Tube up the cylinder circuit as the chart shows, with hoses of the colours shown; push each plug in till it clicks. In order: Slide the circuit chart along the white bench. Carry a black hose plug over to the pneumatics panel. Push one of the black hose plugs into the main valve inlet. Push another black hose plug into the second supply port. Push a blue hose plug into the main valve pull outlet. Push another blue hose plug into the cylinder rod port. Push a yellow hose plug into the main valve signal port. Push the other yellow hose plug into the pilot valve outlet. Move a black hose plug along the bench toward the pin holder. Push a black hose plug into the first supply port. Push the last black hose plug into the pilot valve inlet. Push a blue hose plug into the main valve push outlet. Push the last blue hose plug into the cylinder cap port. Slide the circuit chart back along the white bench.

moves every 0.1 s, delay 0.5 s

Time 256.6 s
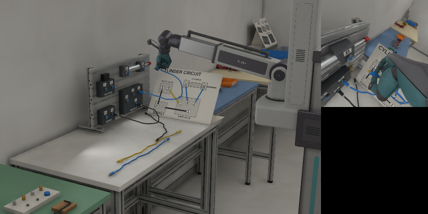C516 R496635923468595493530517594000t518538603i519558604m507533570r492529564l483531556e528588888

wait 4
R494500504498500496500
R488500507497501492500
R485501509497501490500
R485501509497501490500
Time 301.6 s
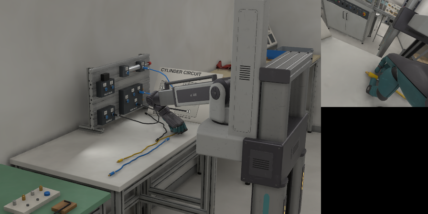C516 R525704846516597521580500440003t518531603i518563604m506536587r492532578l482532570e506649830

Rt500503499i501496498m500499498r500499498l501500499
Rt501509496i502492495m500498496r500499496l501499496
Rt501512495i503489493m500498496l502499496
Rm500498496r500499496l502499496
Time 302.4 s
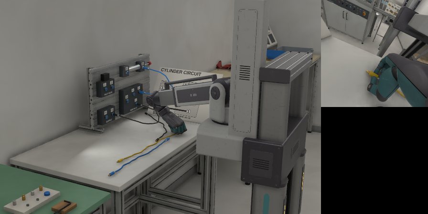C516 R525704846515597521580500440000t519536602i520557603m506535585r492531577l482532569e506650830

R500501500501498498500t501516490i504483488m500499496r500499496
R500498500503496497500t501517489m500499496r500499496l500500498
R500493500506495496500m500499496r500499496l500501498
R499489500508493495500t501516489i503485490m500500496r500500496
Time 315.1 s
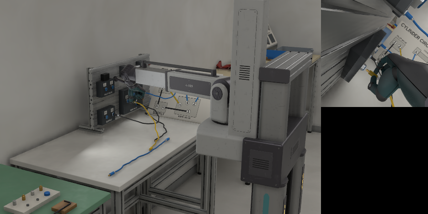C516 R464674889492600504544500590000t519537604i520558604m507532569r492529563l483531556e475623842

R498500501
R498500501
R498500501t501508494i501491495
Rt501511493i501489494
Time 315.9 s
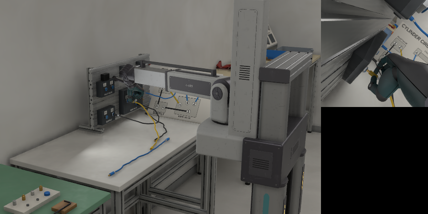C516 R462674890493600504544500590000t519537603i520557604m507532569r492529563l483531556e473622843

Ri504484488
hold
R498500501i503484489
hold
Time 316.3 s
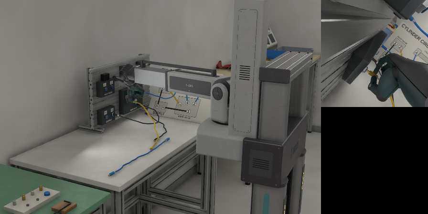C516 R462674890492600504544500590000t519537604i520557604m507532569r492529563l483531556e473622843

hold
hold
hold
hold
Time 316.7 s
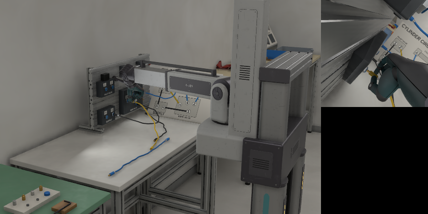C516 R462674890492600504544500590000t518538604i519556603m507532569r492529563l483531556e473622843

hold
R499500500
R501500499
R502500499
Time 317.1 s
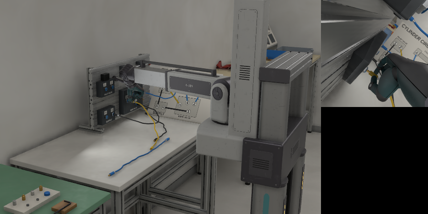C516 R462673890492600504544500590000t518538604i519557603m507532569r492529563l483531556e473622843

R503500499t502514488i503488492
Rt501510492i501492496
Rt501508493i501494497
R500500500
Ri501492496
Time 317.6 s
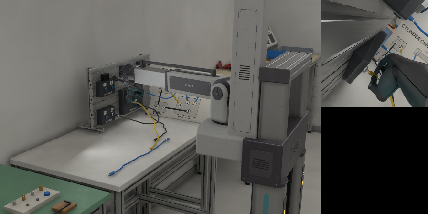C516 R462673890492600504544500590000t519538604i519557603m507532569r492529563l483531556e474622842

hold
hold
hold
hold
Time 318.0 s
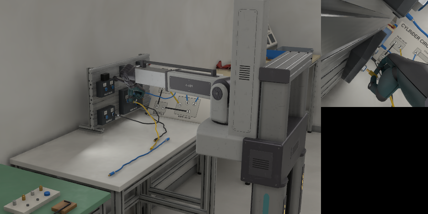C516 R463673889492600504544500590000t519538604i519558604m507532569r492529563l483531556e474622842

hold
R498500499
R497500499
hold
R498500500
R497500501
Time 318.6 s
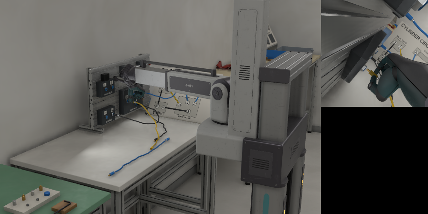C516 R463674889492600504544500590000t520538603i519558604m507532569r492529563l483531556e474622842

hold
R498500501
R498500501
R498500501i502491495
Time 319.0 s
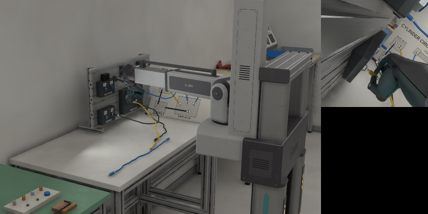C516 R463674889492600504544500590000t520538603i519558604m507532569r492529563l483531556e474622842

R497500501t500511492i502489493m500500501
Rt501512491i503487492
Rt501514489i502485490
Rt502516488i501484489
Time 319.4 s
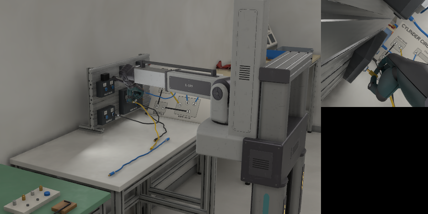C516 R462674889493600504544500590000t519538603i519558604m507532569r492529563l483531556e473622842

Rt502518486i503483488
hold
hold
R500501500
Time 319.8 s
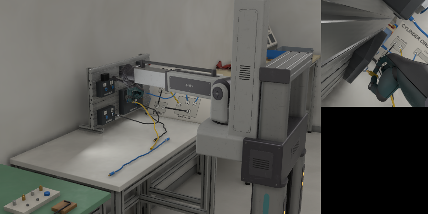C516 R462673889492600504544500590000t518538603i521557604m507532570r492529563l483531556e473622842

R501501500500499500500
R504501500500495500500t502516487i503485490m500500499
R506500501500491500500t502512490i502489494
R505500501500490499500t501508493i501493497
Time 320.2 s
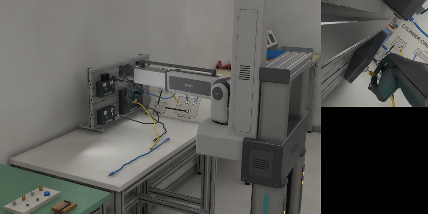C516 R462673889492600504544500590000t518538604i519557603m507532570r492529563l483531556e473622842

R503500501500491499500
R501500501500495500500
Ri502492495
hold
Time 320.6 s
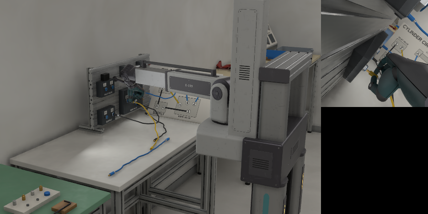C516 R463674889492600503540500592000t519538604i519557604m507532570r492529563l483531556e475623842

hold
hold
hold
hold
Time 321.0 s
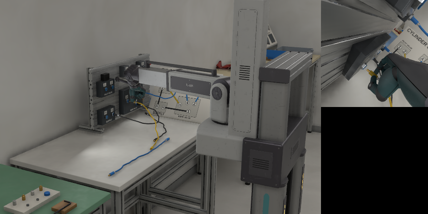C516 R464674889492600502530500595000t519538604i519558604m507532569r492529563l483531556e479623842

hold
R500500500
hold
hold
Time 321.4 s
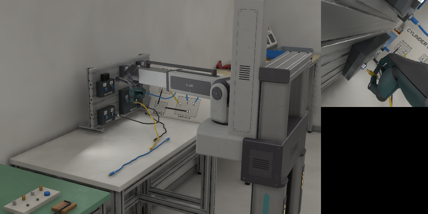C516 R464674889492600502530500595000t519538603i520558604m507532569r492529563l483531556e479623842

hold
hold
hold
hold
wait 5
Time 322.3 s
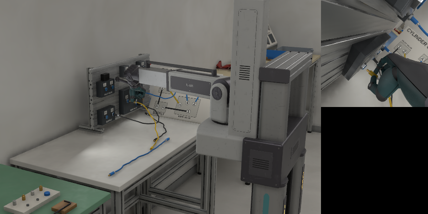C516 R464674889492600502530500595000t519538603i520558604m507532569r492529563l483531556e479623842

hold
hold
hold
R498500500500502500500
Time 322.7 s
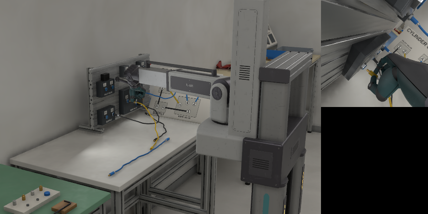C516 R464674889492600502530500595000t519538603i520558604m507532569r492529563l483531556e479623842

R497500500500505500500
R497500500500506500500
R498500500500505500500
hold
hold
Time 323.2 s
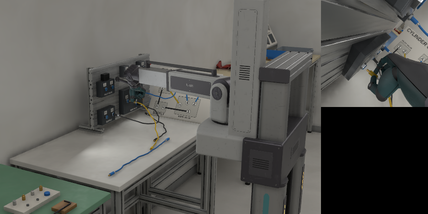C516 R464674889492600502530500595000t519538603i520558604m507532569r492529563l483531556e479623842

hold
hold
hold
hold
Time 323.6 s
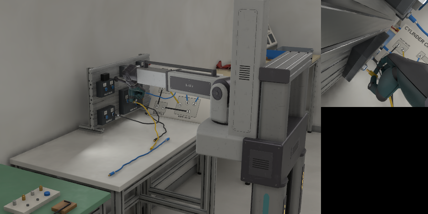C516 R463674889492600503537500593000t519538603i520558604m507532569r492529563l483531556e476623842

hold
hold
hold
R499500501
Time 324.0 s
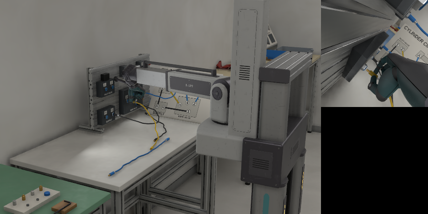C516 R463674889492600503538500593000t519538603i520558604m507532569r492529563l483531556e476623842

hold
R499500501
R498500501
R498500502
R498500502
R498500501
R498500501
